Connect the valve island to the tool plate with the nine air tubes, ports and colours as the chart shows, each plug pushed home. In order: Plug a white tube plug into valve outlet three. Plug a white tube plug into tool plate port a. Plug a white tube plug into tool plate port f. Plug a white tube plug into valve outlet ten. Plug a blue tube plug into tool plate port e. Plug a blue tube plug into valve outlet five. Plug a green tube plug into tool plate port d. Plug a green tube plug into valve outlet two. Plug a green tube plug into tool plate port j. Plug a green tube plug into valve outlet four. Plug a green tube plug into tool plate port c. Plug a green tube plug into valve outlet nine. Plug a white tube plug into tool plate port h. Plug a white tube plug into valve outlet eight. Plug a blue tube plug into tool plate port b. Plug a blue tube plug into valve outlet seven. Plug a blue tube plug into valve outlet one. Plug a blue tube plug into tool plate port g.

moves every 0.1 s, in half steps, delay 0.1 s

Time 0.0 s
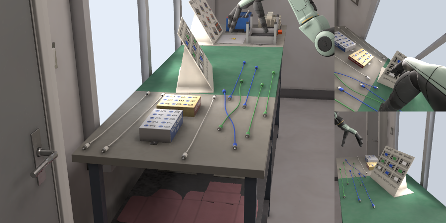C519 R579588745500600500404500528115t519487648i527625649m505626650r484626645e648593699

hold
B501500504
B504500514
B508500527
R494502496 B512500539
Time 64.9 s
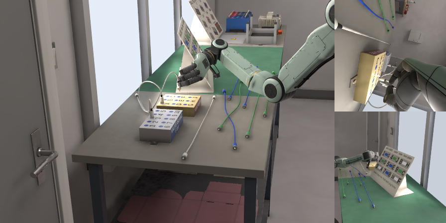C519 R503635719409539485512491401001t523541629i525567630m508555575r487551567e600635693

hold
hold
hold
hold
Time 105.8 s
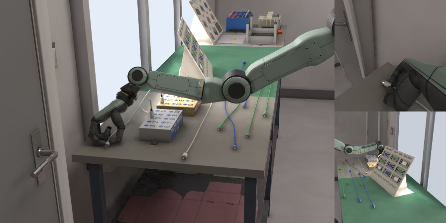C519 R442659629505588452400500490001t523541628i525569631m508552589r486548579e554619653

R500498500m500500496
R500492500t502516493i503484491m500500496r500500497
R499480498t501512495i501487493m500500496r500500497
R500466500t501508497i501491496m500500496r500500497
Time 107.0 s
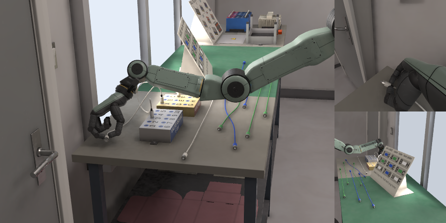C519 R442653628505588452400500490000t522542628i524568631m508554576r486550568e553618653

R500470500e502472499
R500460500e500466500
R500456500t502508497i501491496e500466500
R500464500e502468499
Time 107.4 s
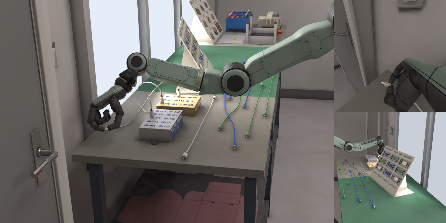C519 R442645628505588452400500490000t522542628i525568631m508554576r486551567e553612653

R500468500e502468499
R500468500e503468501
R500466500e503468501
R500468500e503468501
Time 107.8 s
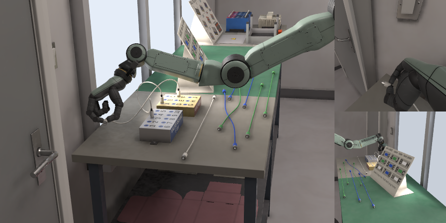C519 R442638628505588452400500490000t522541628i525567631m508554576r486551567e553605653

R500470500e503468501
R500468500e503468501
R500468500e503468501
R500466500e503468501
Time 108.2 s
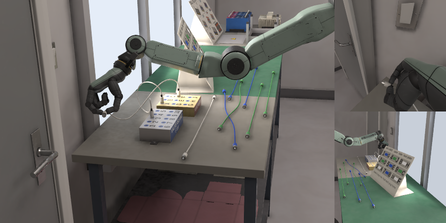C519 R441631628505588452400500490000t522541628i525567631m508554576r486551567e553598653

R502468499e503468501
R500464500e503466501
R500468500e503466501
R500466500e503466501
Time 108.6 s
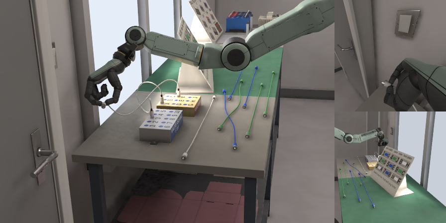C519 R442623628505588452400500490000t522541628i525567631m508554576r486551567e553590653

R500466500e503466501
R500466500e503466501
R501466502e503466501
R500466500e503466501
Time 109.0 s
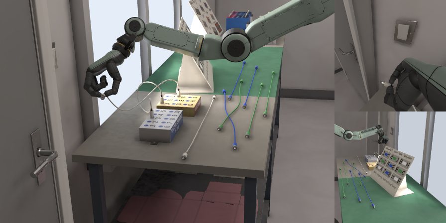C519 R442616628505588452400500490000t522541628i525567631m508554576r486551567e553583653

R500464500e502466499
R500466500e502466499
R500466500e502466499
R500468500e502466499
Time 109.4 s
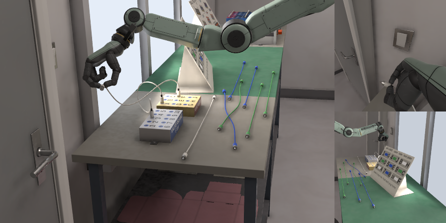C519 R442608628505588452400500490000t522541628i525567631m508554576r486551567e553575653

R500476500e503468501
R500486500e504478500
Re503492501
hold
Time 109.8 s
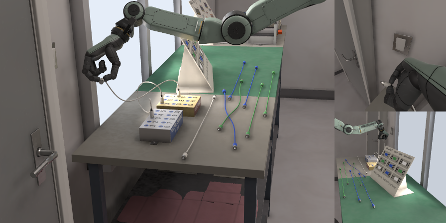C519 R442603628505588452400500490000t522541628i525567631m508554576r486551567e553568653

hold
R500498500
hold
R504498505503498501500
R510500517510492502500
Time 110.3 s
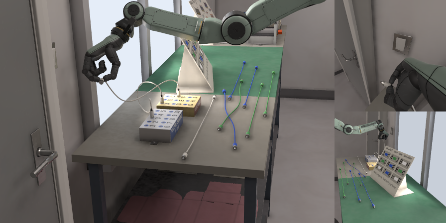C519 R442604628505588452400500490000t522541628i525567631m508554576r486551567e553568653

R520502533520484504500
R531504547529476506500
R540506558536470507500t502509496i502491495
R547506562541468512500t502511495i502489493
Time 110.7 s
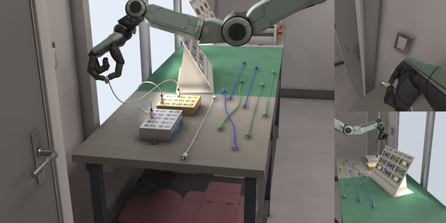C519 R446604636506594466402499479000t522541629i525567631m508554576r486551567e554570654

R548506561543466515500t502513494i502488492
R551510558543464517500t502514493i502486491
R553512552542464520500t502516492i503485490
R553512548541466523500t503517491i502483489
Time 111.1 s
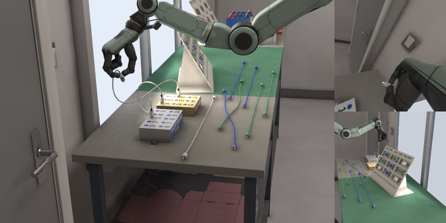C519 R456606651498600498411498454000t522542628i526567631m508554576r486551567e561579656

R556512544539466526500t504518491
R557514542538466529500
R559518536537468531500
R560518529534468535500
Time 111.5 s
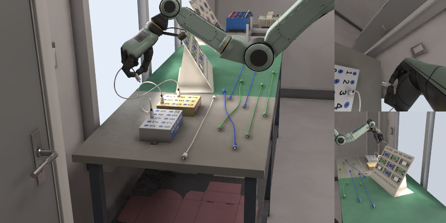C519 R467609662474593524427497432000t522542628i525567631m508554576r486551567e575594656

R561520527531468538500
R561520522529470539500
R561520518526472541500
R560522514521472541500
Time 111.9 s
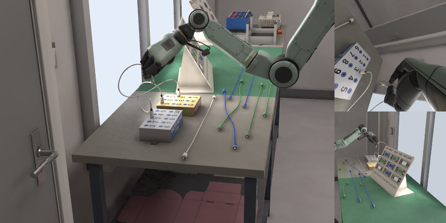C519 R479612669442574535446497416000t522542628i525567631m508554576r486551567e598609655

R555524510520474539500
R549532506517478536500
R544540504512480534500
R532552503507486525500
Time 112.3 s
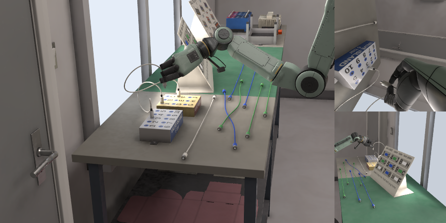C519 R491616671417547530465497407000t522542628i525567631m508554576r486551567e620617651

R516562501504494514500t504517491i503484490
R504558500t504513494i503488493m500501499r500501499
R500546500t503508496i501492495
R500528500i500491495
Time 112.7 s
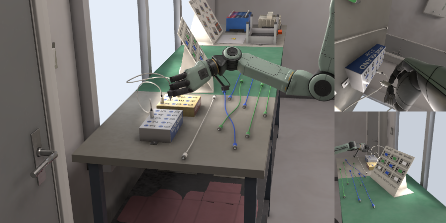C519 R495628671410535526471496404000t522542629i527567631m508554576r486552567e629618648

R502510499
Rt502508497i501492496r500500501
hold
hold
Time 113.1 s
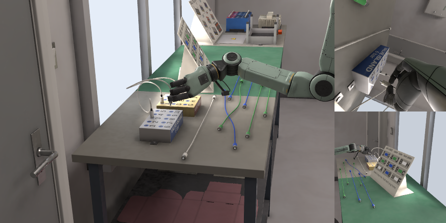C519 R495631671410535526471497404000t523542628i525567631m508555575r486552567e629618648

hold
hold
hold
R500510500504500500500
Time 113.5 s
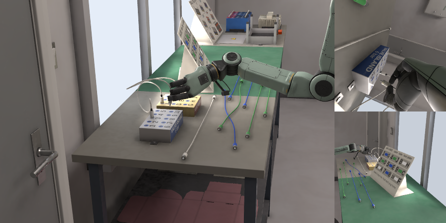C519 R495631671410535526471497404000t523542629i524567631m508555575r486552567e629618648

R497518499508500498500
R497518499505500497500
R498514501504500498500
R500514500
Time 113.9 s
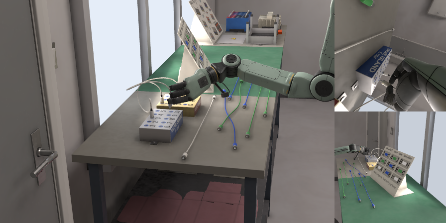C519 R494634671410535527471500404000t523542629i524567631m508555575r486552567e629618648

R502512499
R502512499
R500512500
hold
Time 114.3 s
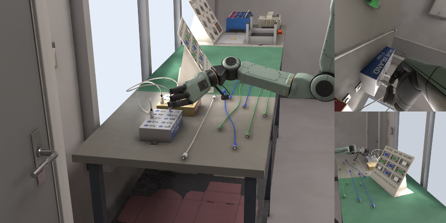C519 R495637671410535527471501404000t523542629i524567631m508555575r486552567e630618647

Rt502509496i502491495
Rt502511495i502489493m500499501
Rt502512494i503488492
Rt502515493i503485491
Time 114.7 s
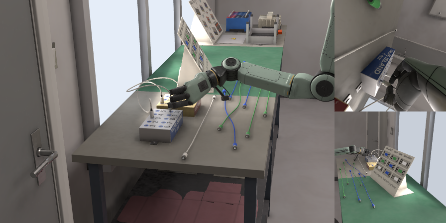C519 R495638671410535527471501404000t523542628i524568631m508554575r486552567e630618647

R502504499t503517492i504484490
R503508501i502482488
R504510503
R501516502t504517491i504483489
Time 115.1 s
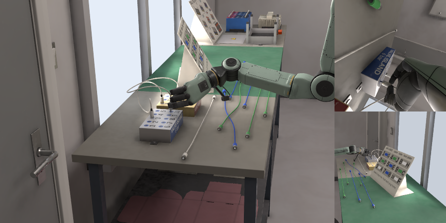C519 R495638671410535527471501404000t522542628i524567631m508554576r486552567e630618647

R501520502
R501524502
R499528503
R499530503
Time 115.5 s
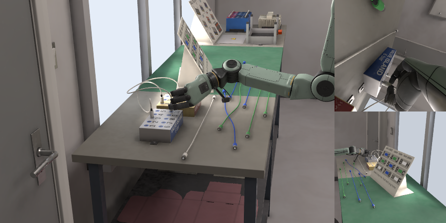C519 R495639671410535527471501404000t521543628i524568631m508554576r486552567e630618647

Rt504516491
R501524502
hold
hold
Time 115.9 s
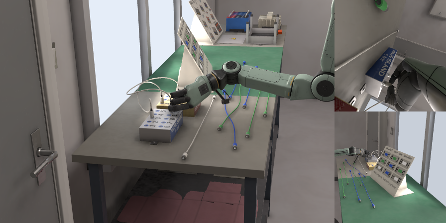C519 R495641671410534527471501404000t520543628i524568631m508554576r486552567e630618647

hold
R500510500
R499498498t504512494i503486492
R499496498t501504498i501495498
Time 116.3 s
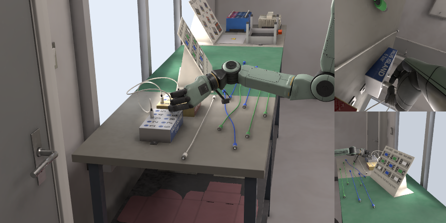C519 R495641671411535527471501404000t520543628i524568631m508554576r486552567e630618647

Rt499500500i500501500
Rt499500500
Rt499499500i499501500
Ri500501500
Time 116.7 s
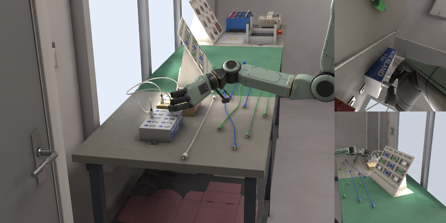C519 R495640671411535527471501404001t520541628i524569632m508554576r486552567e630619647

Rt500497499i500503499
Rt501493501i499508499m500499504r500498503
Rt502494500i499507499m500499508r500497507
Rt502498501i499503500m500498509r500497508
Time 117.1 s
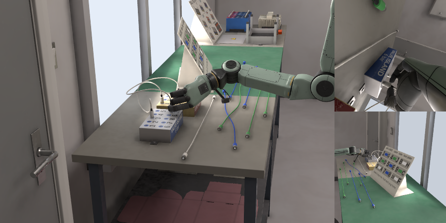C519 R495640671411535527471501404008t520536628i524575631m508553578r486551569e630618647

R501500502t502501500m500500507r500498508
Rt501502500i500499500m500500505
Rr500500503
Rm500500502
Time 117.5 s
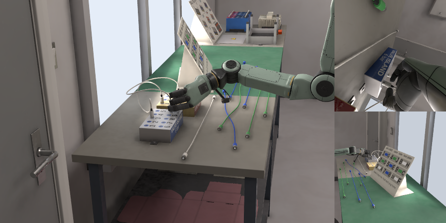C519 R495640671410535527471501404008t522537628i523576631m508552588r486548578e630618647

R502498499r500500501
R512488497m500501501
R523476493
R538464491499502498500
R545458492498504496500
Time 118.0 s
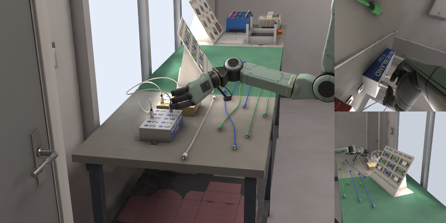C519 R498637671410535527471501404008t522537628i523576631m508553589r486548579e632619646

R542468509495508489500
R538486529492514479500t500497500i500502500
R534504550487522468500t500496500i499503500
R533514566482530462500
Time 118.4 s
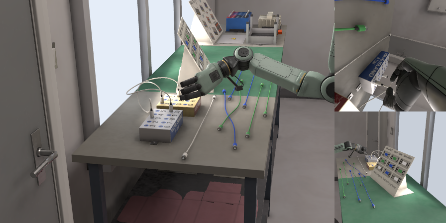C519 R507631673416544532465501406009t522537628i523576631m508553589r486548579e637619644

R535518574476534458500i500502500
R538518577473534457500
R539520579472534458500
R540520581471534461500
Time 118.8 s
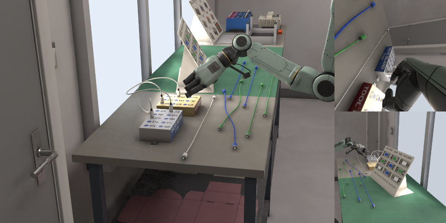C519 R517636688442572539445500417014t522533628i523580631m508553589r486548579e631618648

R541520583467534462500
R542518584463534464500
R548514588462534467500
R554512592461532468500
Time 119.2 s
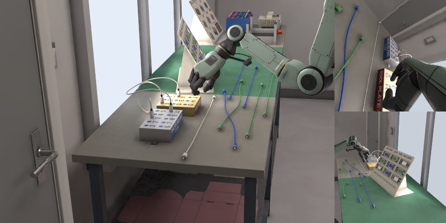C519 R527641706474592528425499433014t522533628i523580631m508553589r486548579e621616660

R556506591458532471500
R555500589458532476500
R554498587457532478500
R553496586456532481500
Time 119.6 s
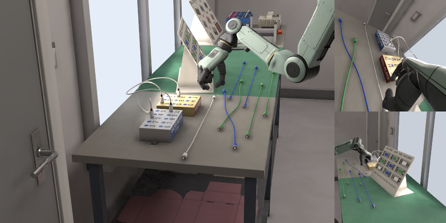C519 R540643725499600500411499454014t522533628i523580631m508553589r486548579e615609677

R552496579457530485500
R550498574461528487500
R541504560466524489500
R533510542474520492500
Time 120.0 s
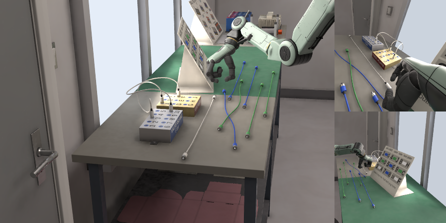C519 R552642742507593465403499477014t522533628i523580631m508553589r486548579e614599696

R521522517485512496500
R512528497496506500500
R504518494500502500500
hold
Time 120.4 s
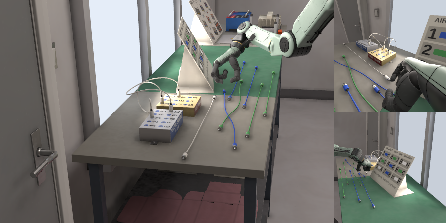C519 R557646746506587451401499487014t522533628i523580631m508553589r486548579e616595703

hold
hold
R501504493500512500500
R503508488500524500500
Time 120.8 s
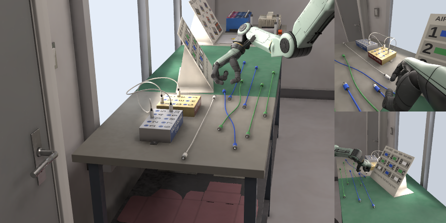C519 R557647746506587452401500487014t522533628i523580631m508553589r486548579e616595703

R506514480500538500500
R506518475500550500500
R507522472500556500500
R507522472500556500500t500501500i500498500
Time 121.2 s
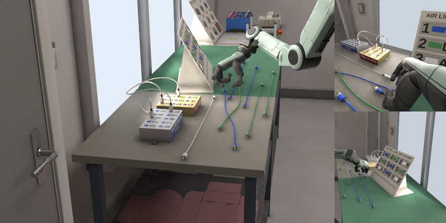C519 R558650742493587452401500515014t522533628i523580631m508553589r486548579e623606689

R505526473500548500500i500498499
R504528476500538500500t501505499i501495498m500500498r500500498
R503528483500524500500t500502500i500499500m500499500r500500501
R501524488500514500500t500503499i500497499m500500499r500500499
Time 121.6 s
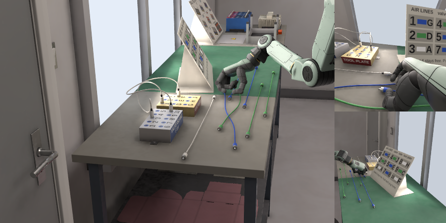C519 R558655737476587458413500550011t522535628i524577630m508553589r486548579e631615669

R499520494t500498501i500501501m500500501r500500501
R501516497500502500500t500499500i500499500
R501508497t501505498i501494498m500500498r500500498
R501506497t500502500i500498501m500500501r500500501
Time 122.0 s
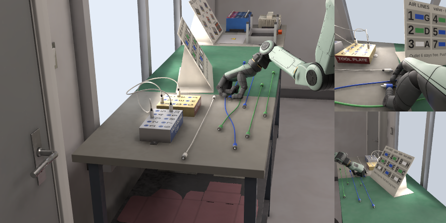C519 R558659735473587460417500556009t522536628i524576629m508553589r486548579e632616665

Rt500503501i500497502r500500501
Rt500502501i500498502
Rt500502501i500497502
Rt500503500i500496501
